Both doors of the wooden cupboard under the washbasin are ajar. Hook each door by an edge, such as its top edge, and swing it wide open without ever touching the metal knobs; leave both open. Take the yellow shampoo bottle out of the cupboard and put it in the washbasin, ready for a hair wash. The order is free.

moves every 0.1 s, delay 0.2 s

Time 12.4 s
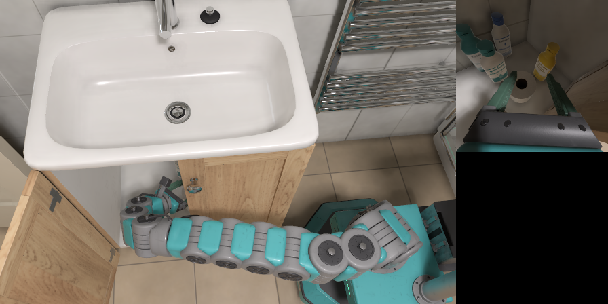C562 R475799376555559559577492436064e486730313

R523505514505506498500
R525502506506507497500
R525501502507508497500
R525500501507508497500
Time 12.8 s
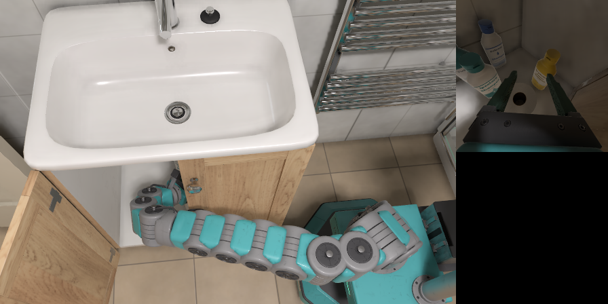C562 R485803384562554557571494430064e487735318

R525500500506507496500
R524501501506507495500
R521502504506505495500
R518502505506503495500
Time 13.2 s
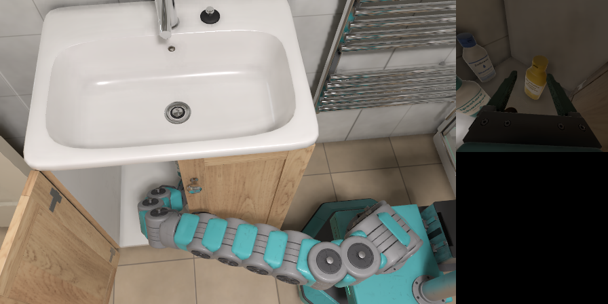C562 R496803385571544555562498422064e489740318

R515501505505502495500
R514502507504501494500
R514503508504501494500
R513503508504501494500
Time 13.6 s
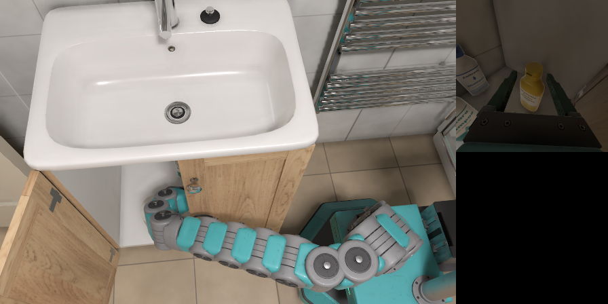C562 R503804387576534555558500419064e490746318

R511502506503500495500
R509501505503500496500
R505500503
hold
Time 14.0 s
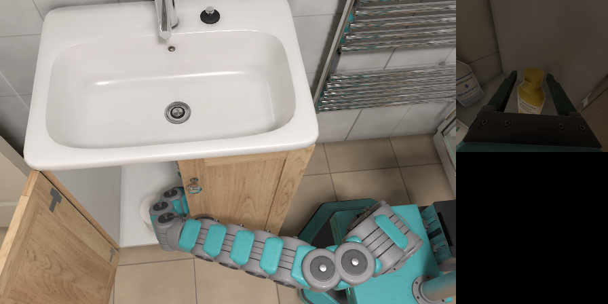C562 R509805390579524556558500418064e490753319

R501499500500500500460
R501500500500500500460
R500500500500500500460
hold
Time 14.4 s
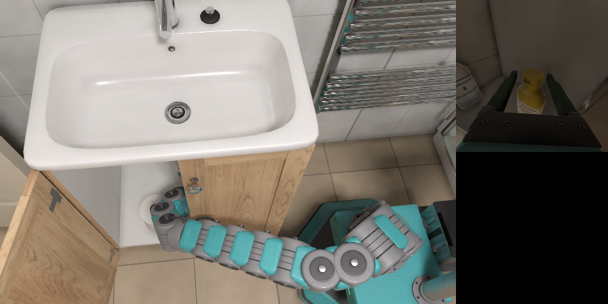C562 R509806391580523556558500418064e491755319

hold
R501499501500500500460
R501499500500500500460
R500499500500500500490
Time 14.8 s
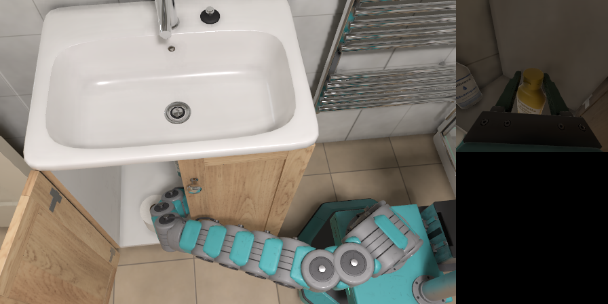C562 R509806391580523556558500418043e490755319

R500499500500500500490
R500499501499500500490
hold
R501500500500500500500
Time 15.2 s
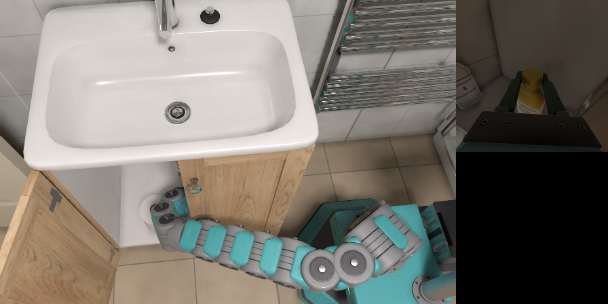C562 R509805391580523556558500418040e490755319

hold
hold
hold
R498491502500499499500
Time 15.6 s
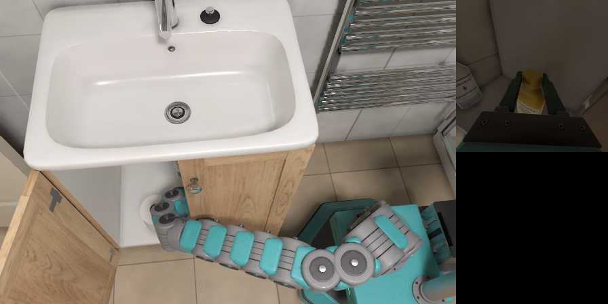C562 R509805391579523556558500418040e491755319

R495481504501497498500
R493473506501496498500
R492469507502495498500
R491467508502495498500
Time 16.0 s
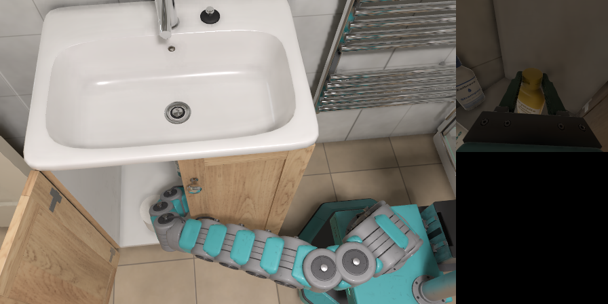C562 R508800392578521559560500420040e491753319

R489467507502494498500
R485468506502493498500
R480469505502492498500e493467506
R474469504502491499500e493467504
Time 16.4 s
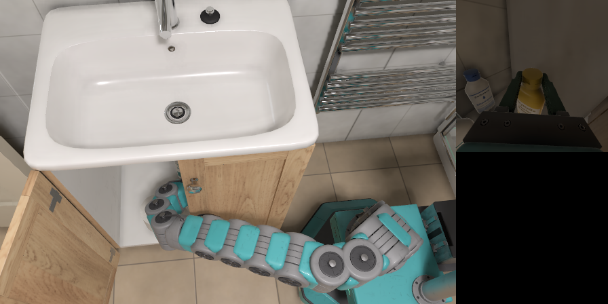C562 R503786395573517566567500426040e491743318

R470468504501490500500e495477495
R468471501501489499500e496483491
R468472500501489499500
R467472495501489499500
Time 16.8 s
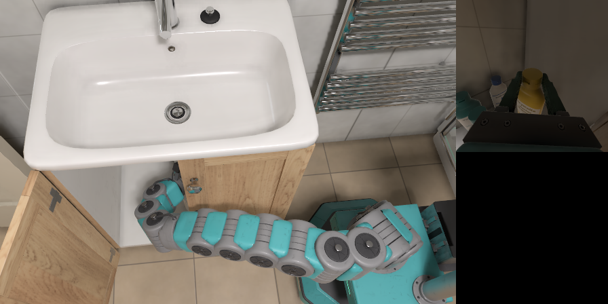C562 R491773396563515576577500436040e490730317

R468473491501488499500
R468473483500488500500
R470473477500488501500
R473475468499488501500
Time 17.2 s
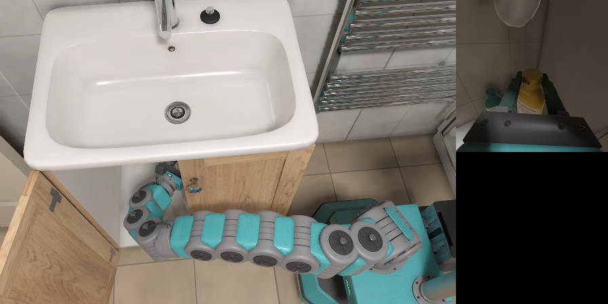C562 R476761393549513586587500451040e489721313

R476477461499489500500
R479478456499490500500
R481480454498491501500
R483481454498491501500
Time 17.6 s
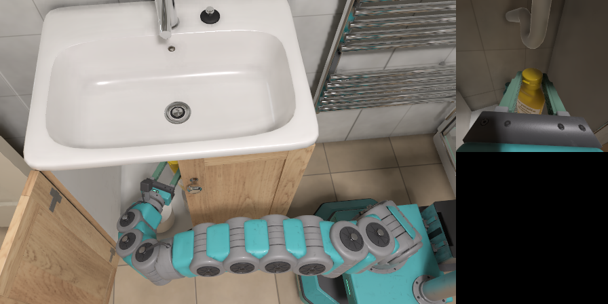C562 R464750377533515593594500467040e492710302

R483480454499491501500
R483477455498490500500
R484474456498490500500
R487469458499490500500
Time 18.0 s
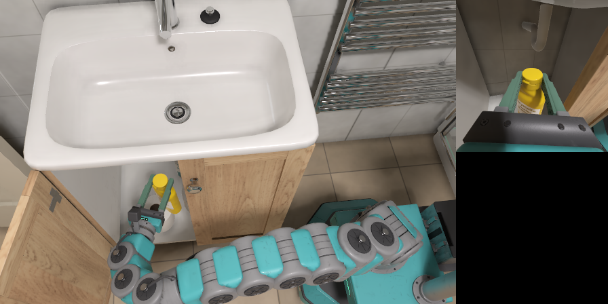C562 R456742356519518596598500481040e496702287

R489465462499489500500
R492460467499489500500
R495456471499489501500
R499452477499490501500
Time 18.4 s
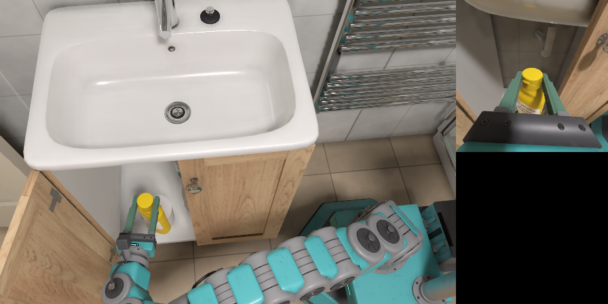C562 R451728337503521598600499497040e503693276

R502449482499490500500
R505447488499490500500
R507447493499491500500
R509447497499492500500
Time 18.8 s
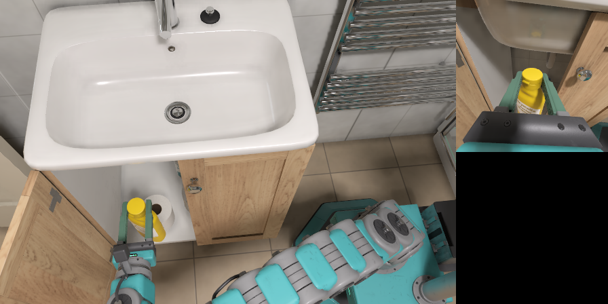C562 R451706327487522597599500514040e515677272

R510447499500492500500
R512445500500492500500
R512446500500492500500
R511446499500492501500e527472513
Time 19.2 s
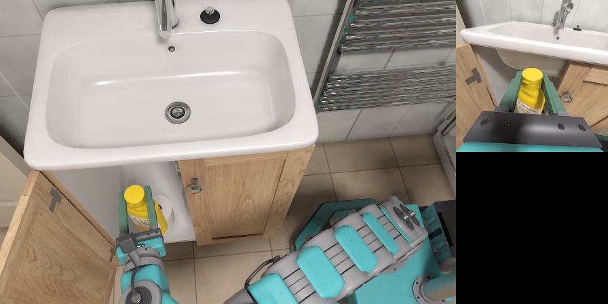C562 R455683326475524594596499526040e529660275

R510447499500492501500
R511447499500492500500
R511446500500491500500
R511447499501491500500
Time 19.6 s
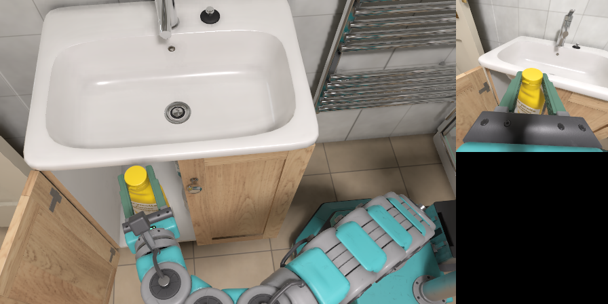C562 R459660325463524590593500538040e541647280

R512447500501492501500
R513447505500491501500
R515449511500491500500
R517455521501490500500
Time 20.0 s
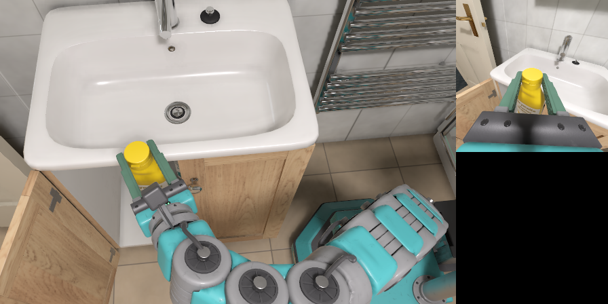C562 R464636324452525584587500550040e552637284

R518462529501489501500
R520472540500490501500
R519484545500490500500e537484556
R518492548500491500500e536489560
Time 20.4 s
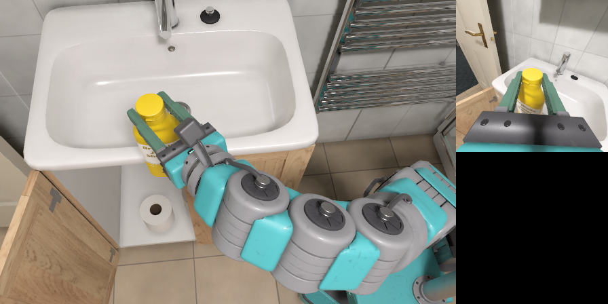C562 R472618335440524576578500562040e565627296

R518499550499492500500
R518503551499493499500
R517504550500492500500
R515512548500492500500
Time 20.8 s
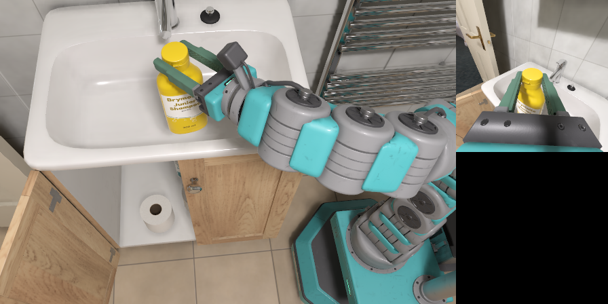C562 R479616356430523568570500572040e580622322

R514520546499491500500
R510531540499491499500e526520554
R506540533500491499500e521526549
R502545524500492499500e517528540
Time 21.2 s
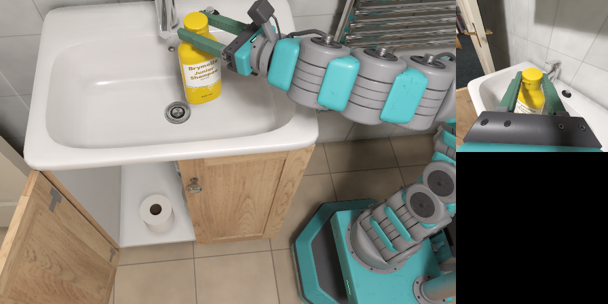C562 R485622377422522558560500580040e595625346

R499548517499493499500e513528531
R499543511499494499500e509525523
R499536508500496499500
R499527504500497499500
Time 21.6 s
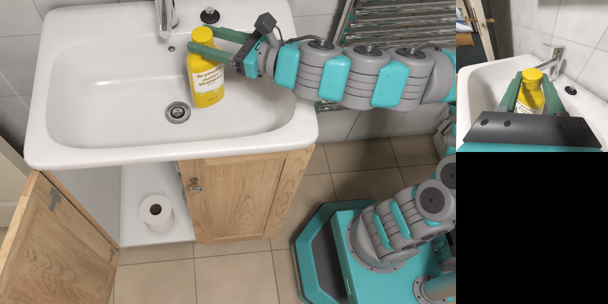C562 R486645387415522548550500587040e604640365

R500520504
R500517502
R499516501
R499515501e500510505
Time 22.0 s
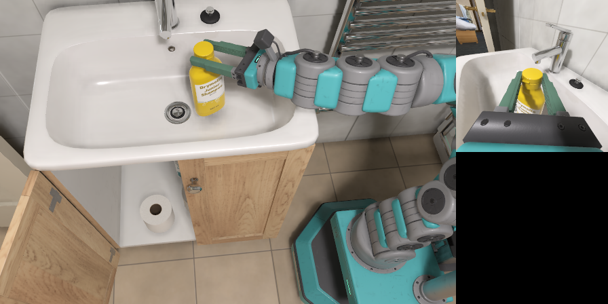C562 R485654388414522546547500588040e605644367

R500513500e500508504
R500507499
R500502499500499499500
hold
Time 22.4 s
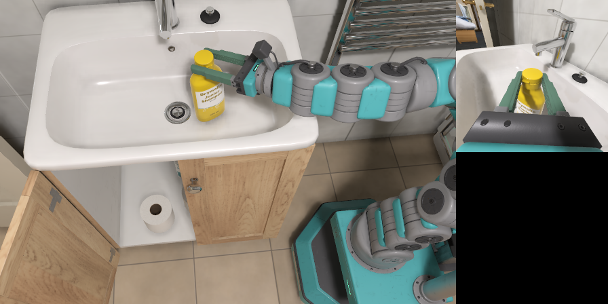C562 R485660388414522546547500588040e605647368

hold
R499502500499500499521
hold
hold
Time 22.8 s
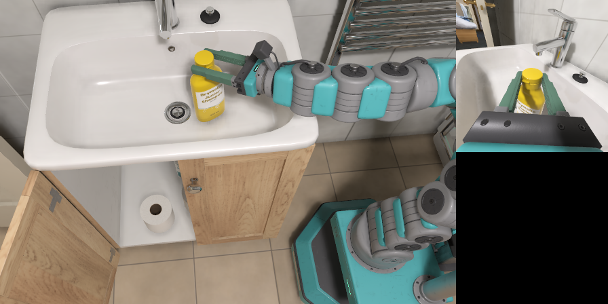C562 R485660388414522545547500588040e605647368

hold
hold
R500500499500500500500
hold
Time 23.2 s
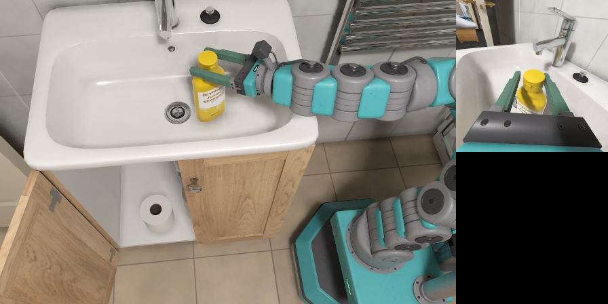C562 R485660388414523545547500588053e605647368

hold
hold
hold
hold
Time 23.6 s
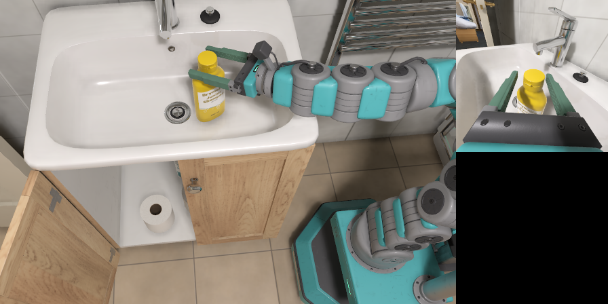C562 R485660388414523545547500588061e605647368

hold
R499500500
hold
hold
